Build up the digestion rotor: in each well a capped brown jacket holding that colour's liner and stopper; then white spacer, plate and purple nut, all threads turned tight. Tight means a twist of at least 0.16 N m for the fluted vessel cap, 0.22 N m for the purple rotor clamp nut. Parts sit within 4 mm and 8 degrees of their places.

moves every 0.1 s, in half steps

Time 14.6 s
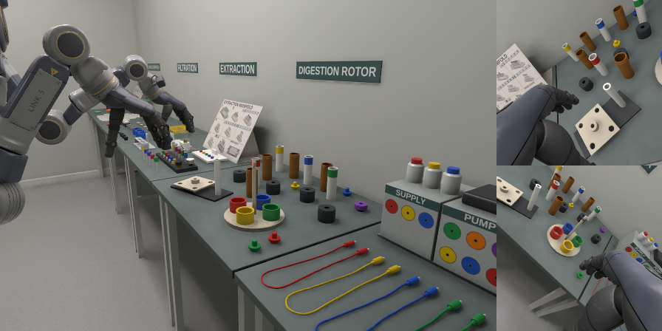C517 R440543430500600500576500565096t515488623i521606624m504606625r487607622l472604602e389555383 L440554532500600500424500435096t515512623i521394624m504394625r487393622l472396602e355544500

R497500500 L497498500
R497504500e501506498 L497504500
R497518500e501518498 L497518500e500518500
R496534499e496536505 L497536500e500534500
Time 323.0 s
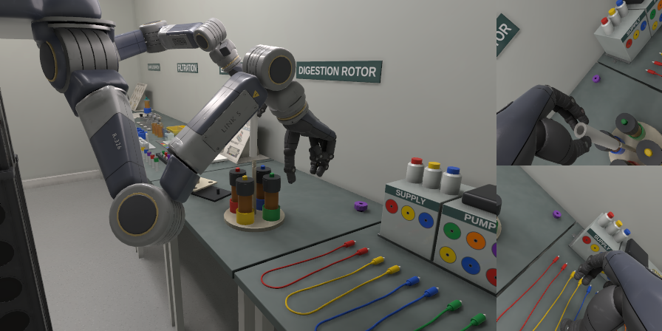C517 R529553414500600500578499563057t515510624i524583625m506583625r490540566l479539560e462555370 L504533494500600501402500481013t515467624i524438625m506438625r490457556l478458551e424478548

L497498500498498499500m500505498
L496496499498498496500t501488496
L494494501498500496500
L494496501498500496500
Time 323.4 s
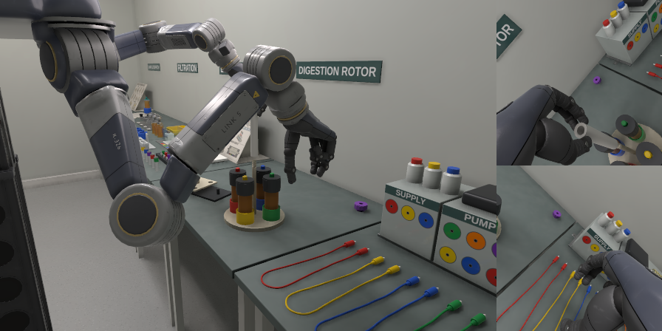C517 R529553414500600501578499563057t515510624i524583625m506583625r490540566l479539560e462555370 L504533494502600500402502480014t515467624i523437626m506438625r490457556l478458551e423478548

hold
hold
hold
L497508500
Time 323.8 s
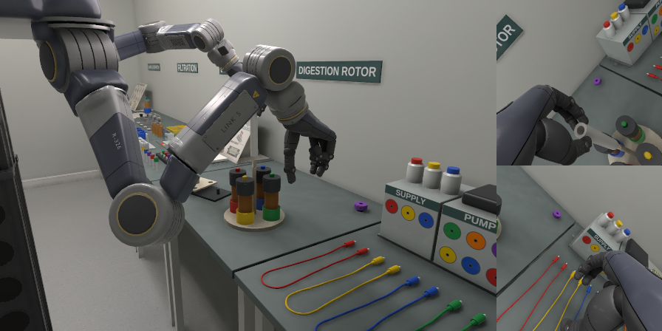C517 R529553414500600501578499563057t515510624i524583625m506583625r490540566l479539560e462555370 L504533494503600499402503480014t515467624i523437626m506438625r490457556l478458551e423478549

L497516500e503504500
L497522500e503506500
L496526499e506514499
L496540499e506524502
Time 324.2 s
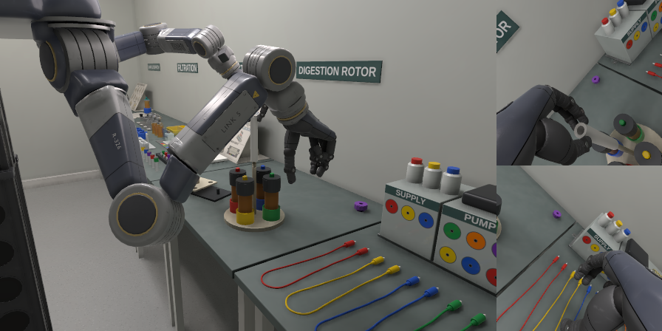C517 R529553414500600501578499563057t515510624i524583625m506583625r490540566l479539560e461555370 L503537494503600499402503480014t515467624i523437626m506438625r490457556l478458551e424480549

L497552500e506526502
L497560500e506526502
L497560500
L496560502
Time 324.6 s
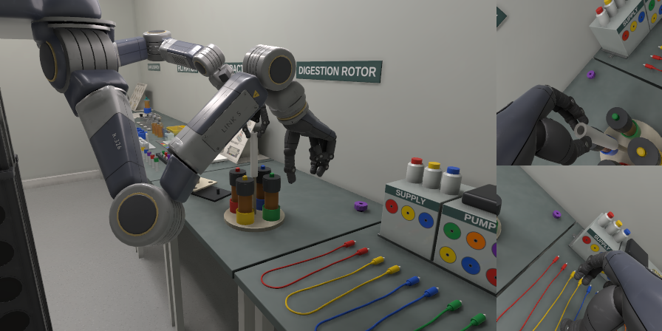C517 R529553414500600501578499563057t515510624i524583625m506583625r490540566l479539560e462555370 L504548494503600499402502480014t515467624i523437626m506438625r490457556l478458551e425486549

L496560502
L496558502e506530499
L497558500
L497558500t500488496i499508497
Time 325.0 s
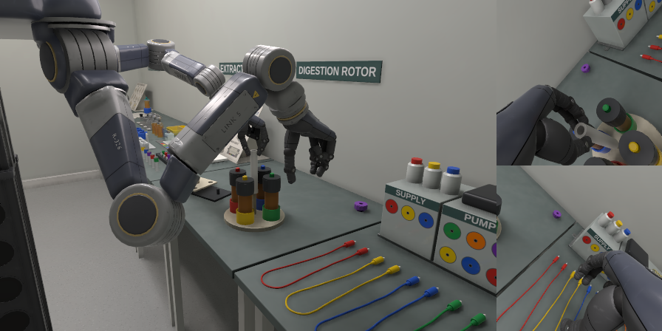C517 R529553414500600500578499563057t515510624i524583625m506583625r490540566l479539560e462555370 L504563494503600499402503480014t515467624i523437626m506438625r490457556l478458551e427493549

L497560500
L497558500e508530493
L497554500
L497540500t501487496
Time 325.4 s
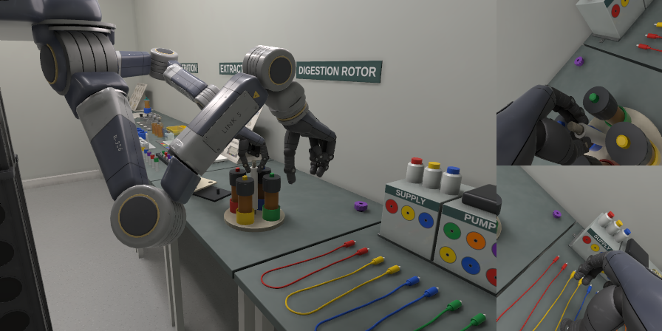C517 R529553414500600500578500562057t515510624i524583625m506583625r490540566l479539560e462556369 L504577494503600500402503480014t514467624i523438625m506438625r490457556l478458551e428501547

L494524501t501488496i499507498
L496510502
hold
Lt501486496i499508498m500506498
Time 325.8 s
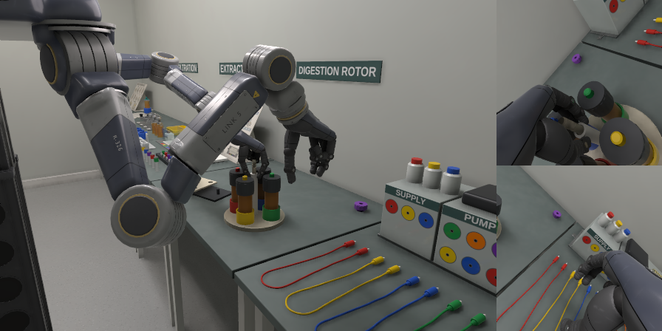C517 R529553414500600501578499563057t515510624i524583625m506583625r490540566l479539560e462556369 L504580494503600499402503480014t514466624i524437625m506438625r490457556l478458551e428503547

L497500500t501489497i499507498
Lt501491497i499506498m500504498
L497498500t500497499i499502499m500501499
L497494500t500501500i500499500m500499500
Lt500502500i500498500m500498500
Lt500503500i500497500m500497500
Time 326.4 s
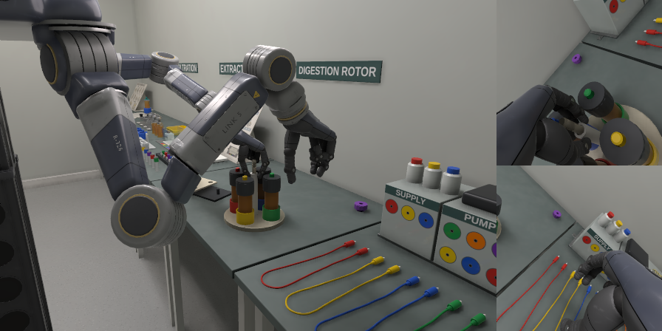C517 R529553414500600501578500563057t515510624i524583625m506583625r490540566l479539560e462556369 L504579494503600499402503480017t514468624i524436625m506436625r490457556l478458551e428503547

hold
Lt500502500m500499500r500501501l500500501
Lt501502500r500502503l501502503
L496494502r500503504l501503504
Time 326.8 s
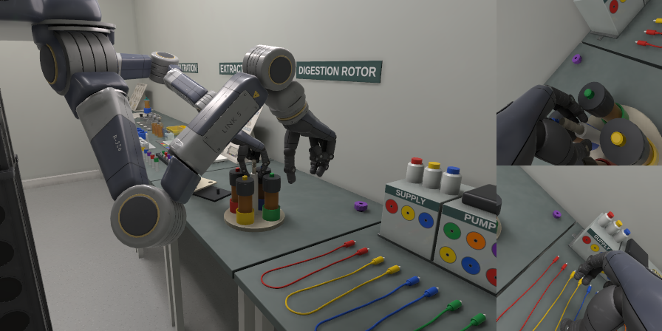C517 R529553414500600501578499563057t515510624i524583625m506583625r490540566l479539560e462556369 L504579494503600499402503480022t514471624i524434625m506434625r490458557l478459552e428503547

L496472502t501502500r500501506l500501504
L497446500l500500503
L497422500r500500504l500500503e492450507
L494414505e488444509
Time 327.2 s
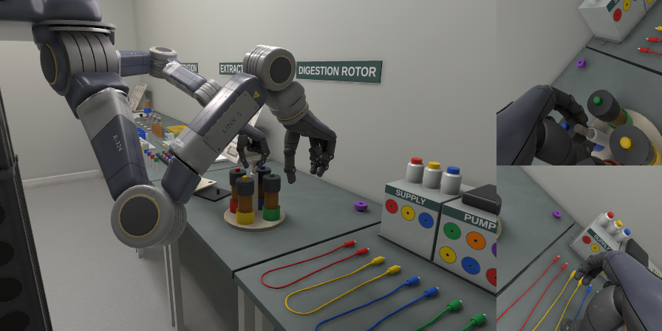C517 R529553414500600500578500563057t515510624i524583625m506583625r490540566l479539560e462556369 L503571494503600499402503480024t515473624i524434625m506434625r490459563l478460557e427497548

L477438523r500500502e474462521
L461474545500498500500t500505500i500495500m500494500r500500502l501500501e459482534
L446510562499494502500t500508500i500492500m500492500l501500501e447502543
L438532571499492502500e437508547
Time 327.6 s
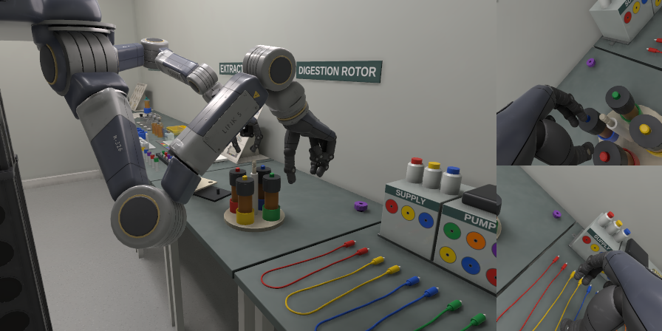C517 R529553414500600501578499563057t515510624i524583625m506583625r490540566l479539560e462556369 L496562502503600500403503478033t515477624i524429625m506429625r490460566l479461559e419491555

L436542575499494502500l500500501e429514547
L436542575502494501500e426514544
L434542573502494501500e428516536
L434544573500494500500e424518530
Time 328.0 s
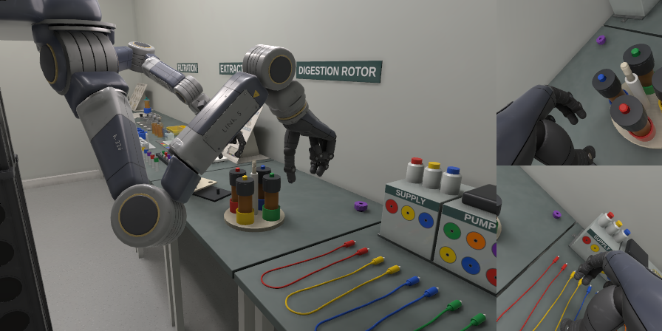C517 R529553414500600501578499563057t515510624i524583625m506583625r490540566l479539560e462556369 L483571519502600500404502473039t515481624i524426625m506426625r490460566l478461560e402494565

L436542575499494502500e418512528
L436542575500494503500e420510522
L436542575502494501500e420514517
L436542572500494500500e419514511
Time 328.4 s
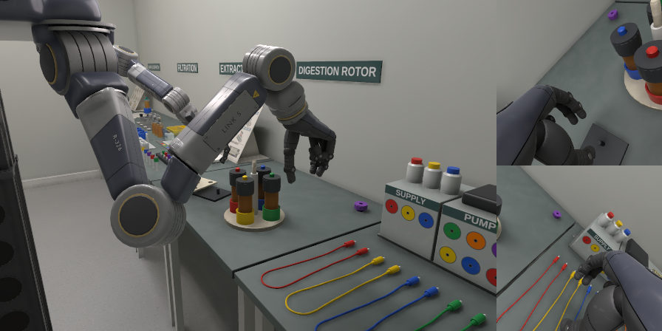C517 R529553414500600501578499563057t515510624i524583625m506583625r490540566l479539560e462556369 L469581535501600500405501469039t515481624i524426625m506426625r490460566l478461560e384498570

L436540572500494500500e422508506
L437542573500492503500e430506502
Re500500500 L438548571500492503500e434512498
Re503500502 L442552567500494500500e441518495
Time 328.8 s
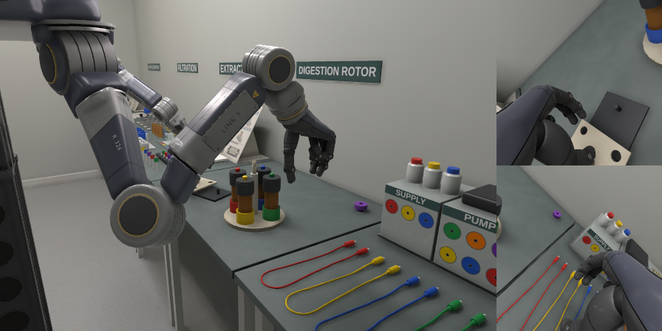C517 R529553414500600501578499563057t515510624i524583625m506583625r490540566l479539560e462556369 L455591551500600500407500464039t515481624i524426625m506426625r490460566l478461560e368500570

L456546552500496500500
L470540533
L484522515
hold
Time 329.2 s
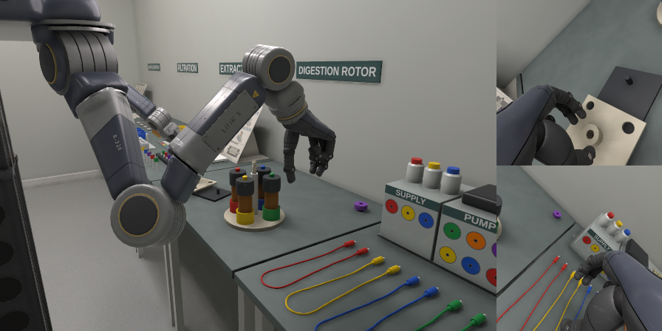C517 R529553414500600500578500563057t515510624i524583625m506583625r490540566l479539560e462556370 L448599559500600499407500462039t515481624i524426625m506426625r490460566l478461560e361504569

hold
hold
hold
hold
L501498498
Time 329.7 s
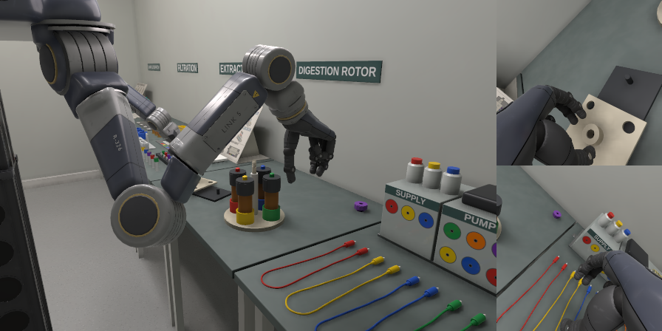C517 R529553414500600500578500563057t515510624i524583625m506583625r490540566l479539560e462556370 L448599559500600500407500462039t515481624i524426625m506426625r490460566l478461560e361504569

hold
L500500500
hold
hold
L498512499
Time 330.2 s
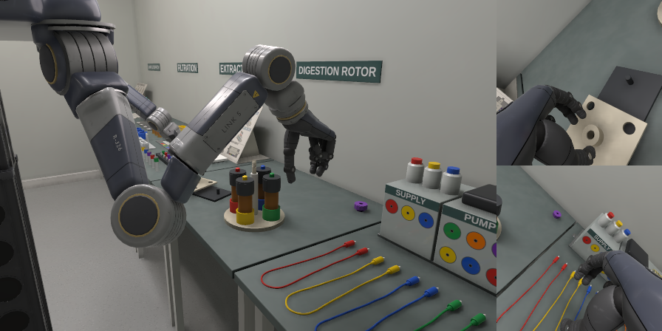C517 R529553414500600500578500563057t515510624i524583625m506583625r490540566l479539560e462556370 L448599559500600500407500462039t515481624i524426625m506426625r490460566l478461560e361504569

L498526499t500496500i500504500m500503500
L498530499500498500500t500488500i500512500m500511500
L498526499i500512500
L498516496t500498500i500501500m500501500
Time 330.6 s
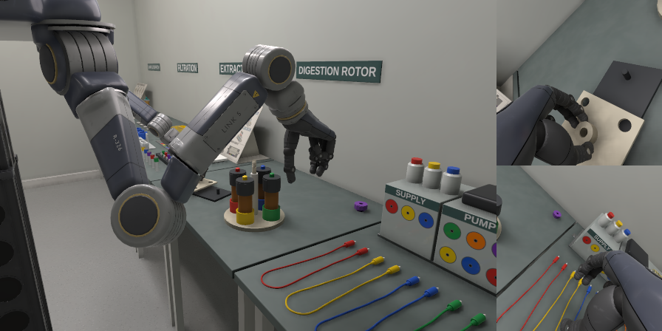C517 R529553414500600500578500563057t515510624i524583625m506583625r490540566l479539560e462556370 L449605559500600500408500461026t515475625i524434626m506434625r490460566l478461560e361510568

Lt501489497i499503498m500502498r500500498l501500498
L497504500t503478493i498508497m500506497r500500497
Lt503474491i498512496m500510496r500500497l501500497
Lt503477492i498513496r500500497
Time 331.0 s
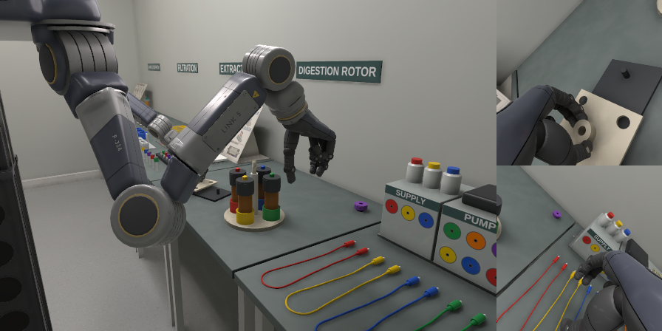C517 R529553414500600500578499563057t515510624i524583625m506583625r490540566l479539560e462556370 L448605559500600500408500461024t515472623i524432625m506433624r490460564l479461557e361511568

L498500499t503475492i498515496m499512496r500500497l501500498
Lr500500497l500500498
L498500499t503475491r500500497l500500498e486518495
Le471544485
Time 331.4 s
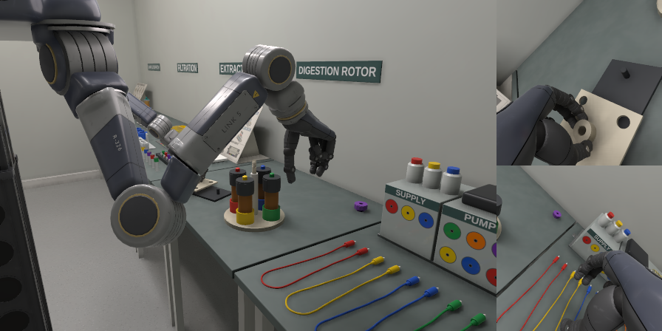C517 R529553414500600500578500563057t515510624i524583625m506583625r490540566l479539560e462556370 L448605559500600500408500461023t515472624i524433625m505434624r490460561l479460555e360512568

Lr500499497l500499498e464558478
Le465560473
Le467560470
Lt503478493i498514496m501509497r500499498l500499498e469564464
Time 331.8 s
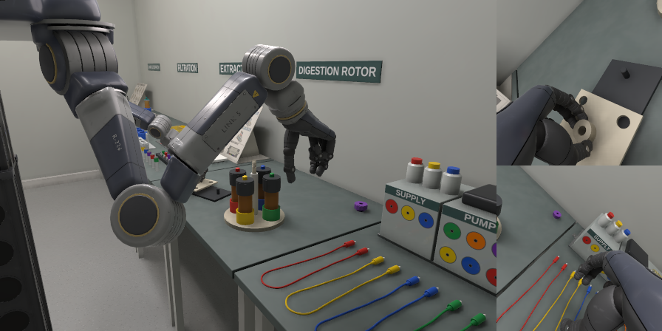C517 R529553414500600500578499563057t515510624i524583625m506583625r490540566l479539560e462556370 L448605559500600500408500461023t515471624i524433625m505434624r490459558l478459553e352525562

Lt503475491i498515495m501511496e473568459
Lr500499499e478568456
Lr499498499e483568450
Le488568446
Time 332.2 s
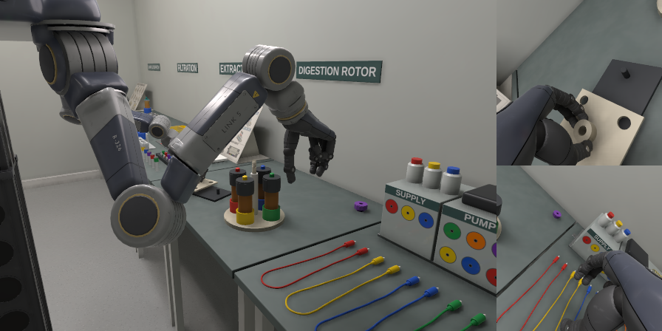C517 R529553414500600500578499563057t515510624i524583625m506583625r490540566l479539560e462556370 L448605559500600500408500461023t515472624i525433625m507434624r490458556l478459551e347539552

Le495568441
L498488499t502482494i497511497m499508497l500499500e498550453
L498462499t503479493i497513497m499509497e499514484
L500430500t502483495i498511497m500507498e499486514
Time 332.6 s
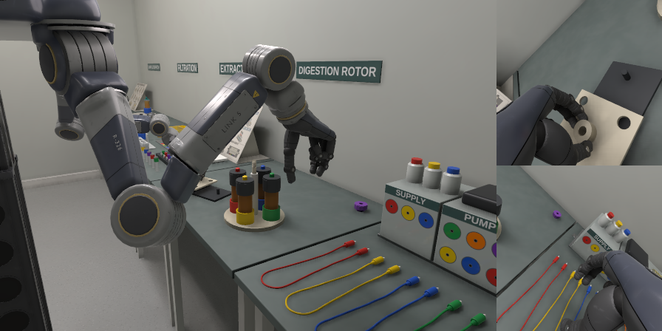C517 R529553414500600500578500563057t515510624i524583625m506583625r490540566l479539560e462556370 L448602559500600500408500461023t515472624i524433625m506434624r490457556l478458551e346549543

L501406498e501470531
L503394492500502500500t503480494i498513496m500509497e511464538
L512392484500504500500t503477492i498514496m500510496e522460544
L524400468500508500500t503474491i497515496m499511496e538460546
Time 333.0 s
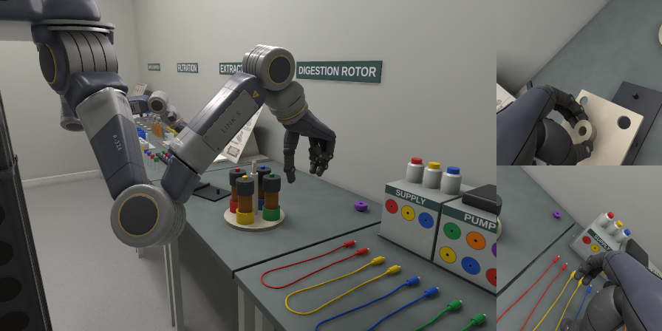C517 R529553414500600500578499563057t515510624i524583625m506583625r490540566l479539560e462556370 L450581557500600500407500463023t515472624i524433625m506434625r489457556l478458551e348542551

L537412455500512500500e555462547
L548424443500516500500i497515495e569466545
L555436434500518500500e583468540
L560448427500520500500e591470532
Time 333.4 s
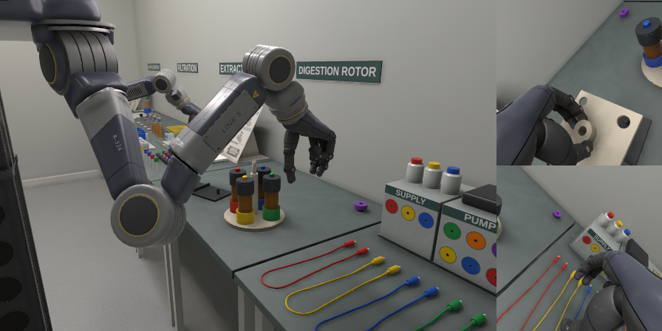C517 R529553414500600500578500563057t515510624i524583625m506583625r490540566l479539560e462556370 L460564546500600500404500473023t515472624i523433625m505435625r489457556l478458551e362534561

L564458423500522500500e596472522
L565466421500522500500e599474512
L564472418500522500500e598476504
L566476417498522499500e595476497
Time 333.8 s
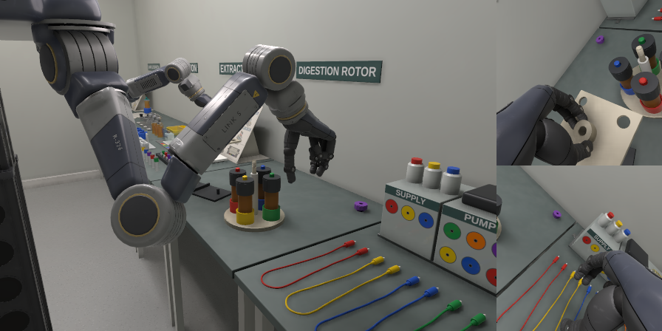C517 R529553414500600500578500563057t515510624i524583625m506583625r490540566l479539560e462556370 L474556528499600500401499490023t515472624i523433625m505435625r489457556l478458551e384528564

L567478418500522497500e598476486
L567484418500522497500e594480478
L567488418500522500500e592480472
L566498420500522500500e585486464
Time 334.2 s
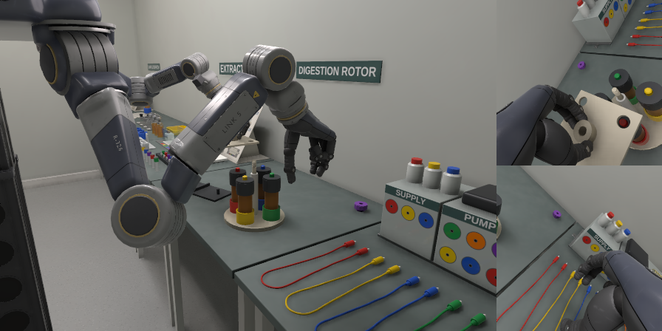C517 R529553414500600500578500563057t515510624i524583625m506583625r490540566l479539560e462556370 L488553513500600500400500505023t515472624i523433625m505435625r489457556l478458551e405523560

L565512421500522497500e578494456
L556524432500518497500e561504459
L539532452498514499500e540510467
L521530473498508499500
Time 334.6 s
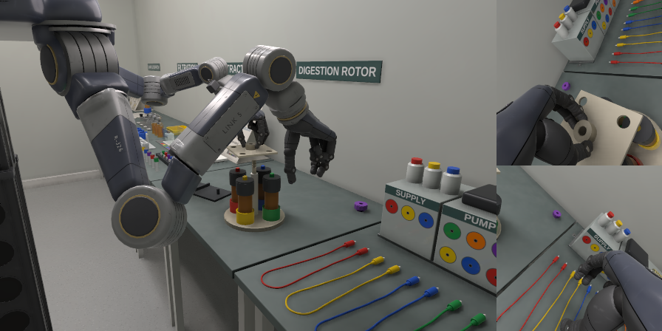C517 R529553414500600501578500563057t515510624i524583625m506583625r490540566l479539560e462556370 L503558496499600500402499521023t515472624i523433625m505435625r489457556l478458551e418523551

L506516489
L498502499501500498500
L496498502
hold
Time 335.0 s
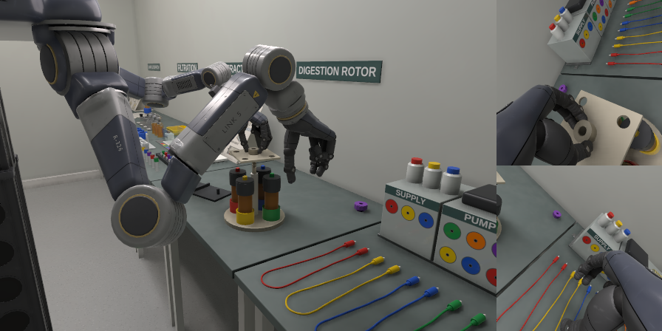C517 R529553414500600500578499563057t515510624i524583625m506583625r490540566l479539560e462556370 L504560494500600500402500522023t515472624i523433625m505435625r489457556l478458551e419524550

hold
Lt502474491
L496498502
hold
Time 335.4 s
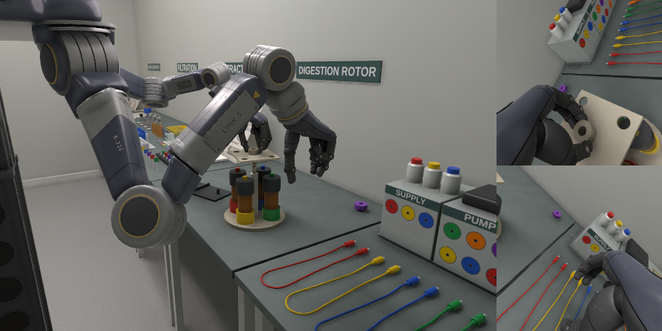C517 R529553414500600501578500563057t515510624i524583625m506583625r490540566l479539560e462556370 L504560494500600500402500522023t514472624i523433625m505435625r489457556l478458551e419524550

hold
hold
L497506500498502499500
L497514500497502498500
L496518502
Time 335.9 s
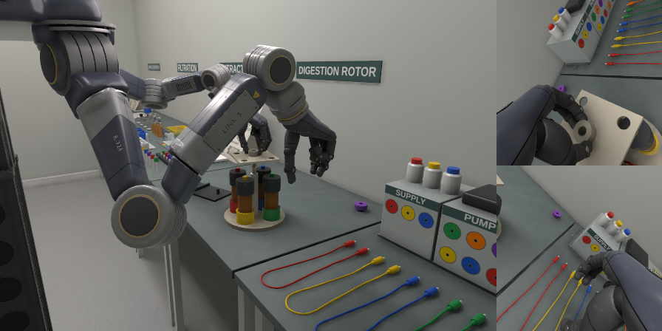C517 R529553414500600501578499563057t515510624i524583625m506583625r490540566l479539560e462556370 L504562494500600499403501523023t514472624i523433625m505435625r489457556l478458551e418525550

L496520502
L497526500
L497532500
L497532500
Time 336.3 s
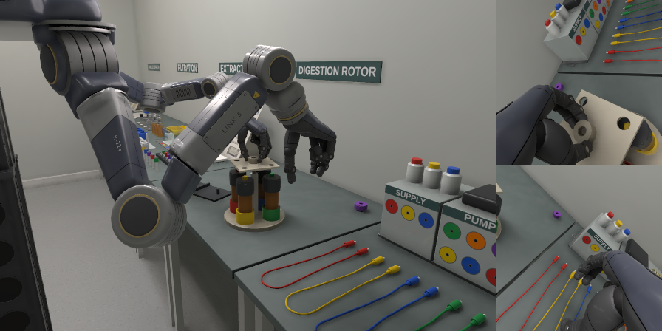C517 R529553414500600500578500563057t515510624i524583625m506583625r490540566l479539560e462556370 L504568494501600499403501523023t514472624i523433625m505435625r489457556l478458551e417529550

L497530500
L496526499
L494518501e498504499
L496508502
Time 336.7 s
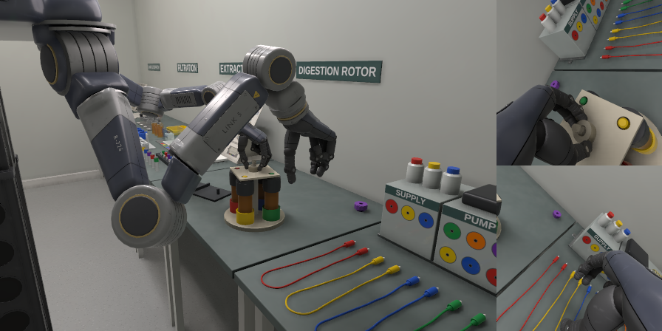C517 R529553414500600500578500563057t515510624i524583625m506583625r490540566l479539560e462556370 L504573494501600499403501523023t514472624i523433625m505435625r489457556l478458551e416531549

hold
hold
Lt501487496i499508498m501505498
L497496500t500501500i500501500m500501500
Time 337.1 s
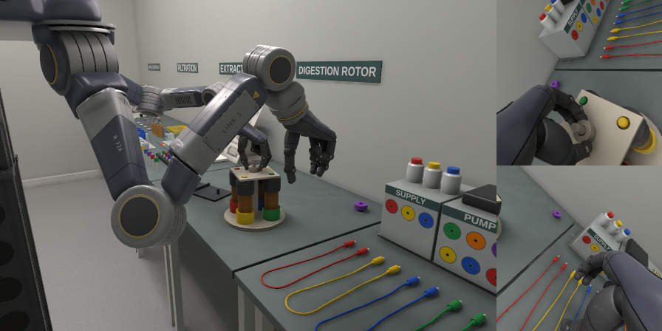C517 R529553414500600501578499563057t515510624i524583625m506583625r490540566l479539560e462556370 L504574494501600499403501522023t514472624i523433625m505435625r489457556l478458551e416531549

Lt500502500i500499500m500499500
Lt500502500i500498500m499498500
Lt500503500i500496500m500497500
Lt500505500i500495500m500495500r500501502l500501501
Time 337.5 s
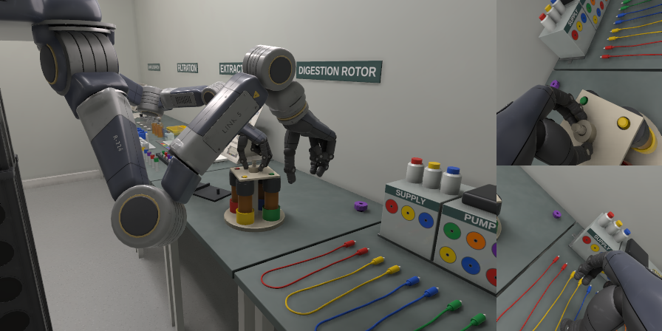C517 R529553414500600501578499563057t515510624i524583625m506583625r490540566l479539560e462556370 L504573494501600499403501522029t514475624i524430626m505431625r489457556l478458551e416531549

Lt501504500i500497500m501496500r501504504l501502505
L497494500r500501505l500501503
L497472500i500501500m501499500r500501503l501502505
L496446502r500499504l500500503
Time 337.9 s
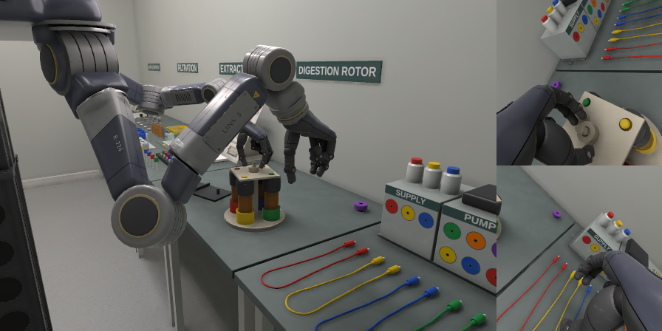C517 R529553414500600500578500563057t515510624i524583625m506583625r490540566l479539560e462556370 L504569495501600499403501522036t515479624i524427626m506427625r490459561l478460556e416530549

L489424512500498500500r500499504l500500502
L476414525500494500500r500499503l500500502e495458524
L457426547500490500500r500500502e471466535
L442450567500488500500e447486540
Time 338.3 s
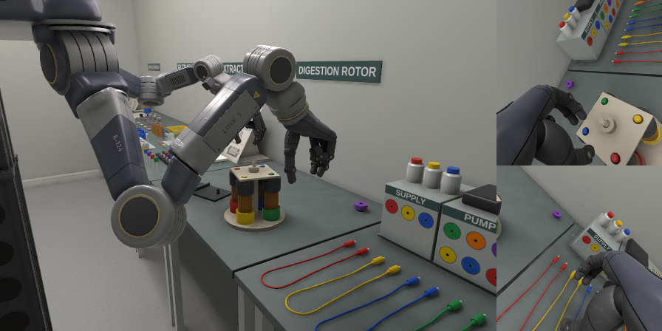C517 R529553414500600501578499563057t515510624i524583625m506583625r490540566l479539560e462556370 L497553502501600499401501517036t515479624i524428626m506427625r490459565l478460558e414523555

L435470576499486502500r500501501l501500501e431498541
L434482580499484502500e425502536
L433488582500484500500r500501501l501501501e419506531
L431490581502484501500e415508526
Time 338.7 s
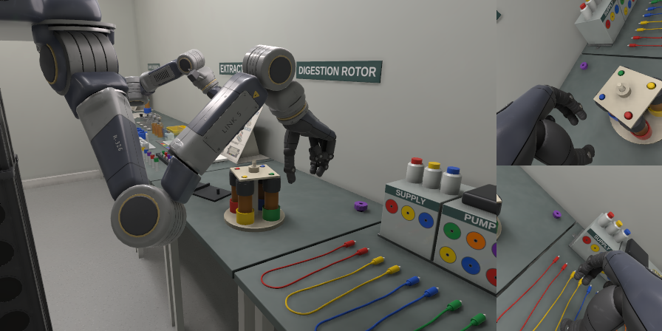C517 R529553414500600501578499563057t515510624i524583625m506583625r490540566l479539560e462556370 L483550519501600499400501505036t515479624i524428626m506427625r490460566l479461559e397523563

L432490579502484501500e418506518
L432490579502484501500e418506513
L432490579500484500500e418508506
L432490579499484502500e416506502
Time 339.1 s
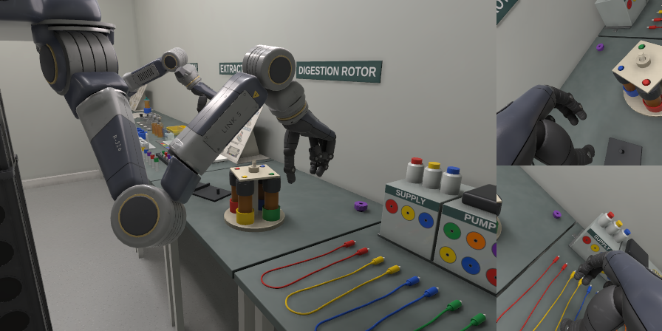C517 R529553414500600501578499563057t515510624i524583625m506583625r490540566l479539560e462556370 L470548535501600500400501494036t515479624i524428626m506427625r490460566l479461560e377525565

L432488579499484502500e420504497
L432488579502484501500e423504492
L432490579502482501500e428502488
L432490579500482500500e429504484
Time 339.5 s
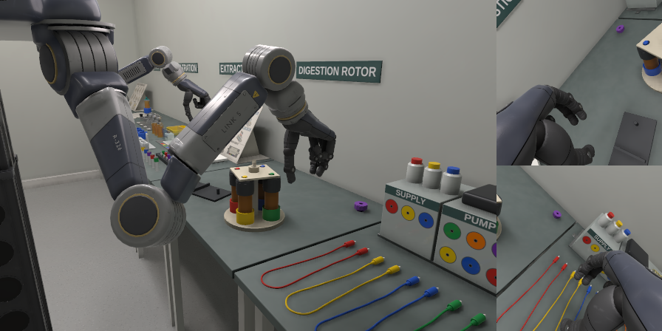C517 R529553414500600500578499563057t515510624i524583625m506583625r490540566l479539560e462556370 L454545554501600500402501480036t515479624i524428626m506427625r490460566l479461560e360527564

L432494579500484500500e436508479
L434502580502484501500e440508477
L436516577502484501500e445512473
L438528571500486500500e451520468
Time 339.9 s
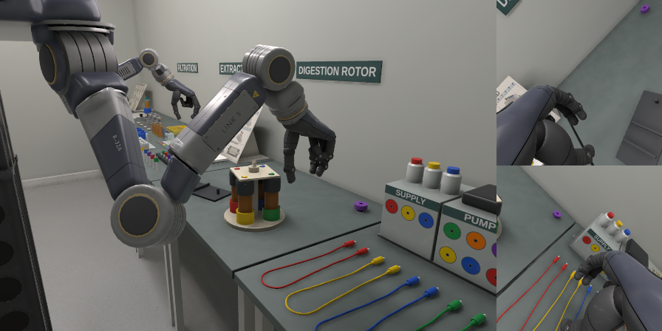C517 R529553414500600500578499563057t515510624i524583625m506583625r490540566l479539560e462556370 L440547572501600500405501468036t515479624i524428626m506427625r490460566l479461560e346529558

L452532554500488500500
L468532536502492501500
L485520516
L495506504
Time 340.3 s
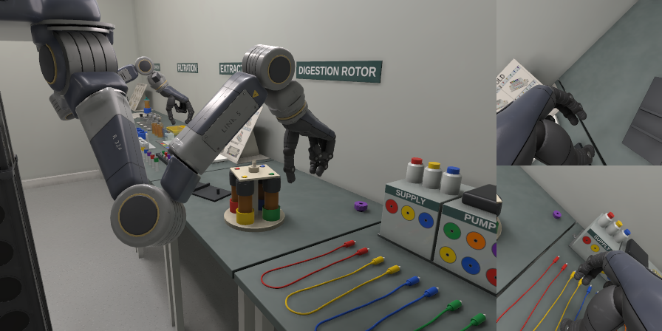C517 R529553414500600500578500563057t515510624i524583625m506583625r490540566l479539560e462556370 L434553579501600500407501464036t515479624i524428626m506427625r490460566l479461560e340533553

hold
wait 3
L500498497
hold
L500498497
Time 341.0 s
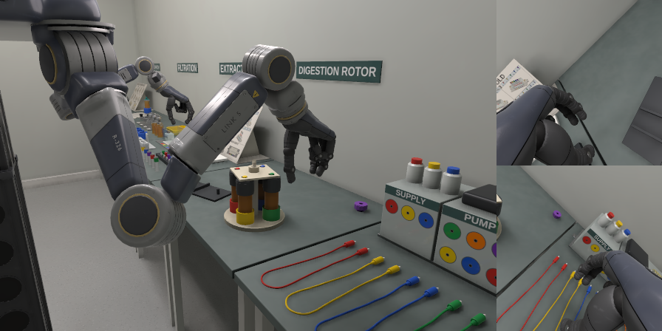C517 R529553414500600500578500563057t515510624i524583625m506583625r490540566l479539560e462556370 L434553578500600500407500464036t515479624i524428626m506427625r490460566l479461560e340533553

hold
hold
B501500500
B507497500
B519492500
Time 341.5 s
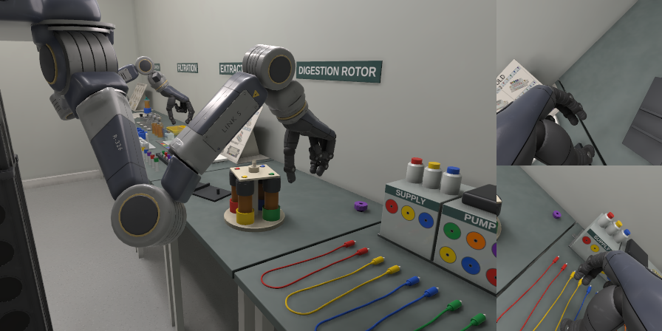C517 R529552415501600500578499563057t515510624i524583625m506583625r490540566l479539560e463556370 L435552578501600500407501464036t515479624i524428626m506427625r490460566l479461560e341533553

B533488500
B543484500
L512502501499500502500 B548482500
B547482500
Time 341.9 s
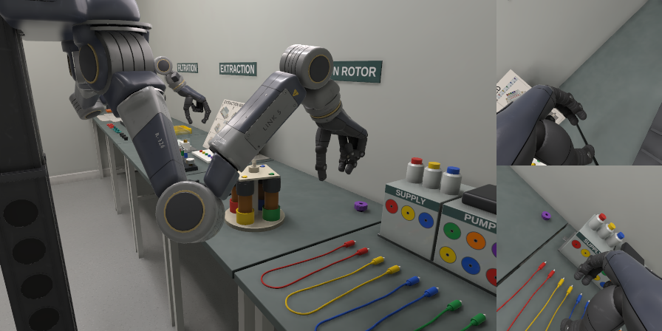C517 R548553418500600500578500563057t515510624i524583625m506583625r490540566l479539560e482556373 L453553582500600500407500464036t515479624i524428626m506427625r490460566l479461560e359533556

L497498498 B541485500
B531489500
B518493500
hold
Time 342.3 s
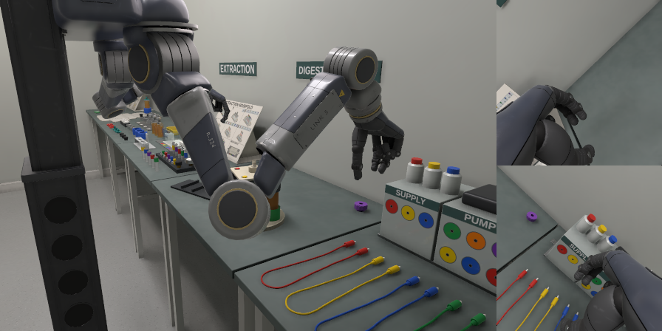C517 R564553420500600500578500563057t515510624i524583625m506583625r490540566l479539560e496556375 L469553584500600500407500464036t515479624i524428626m506427625r490460566l479461560e374533559

hold
hold
hold
hold
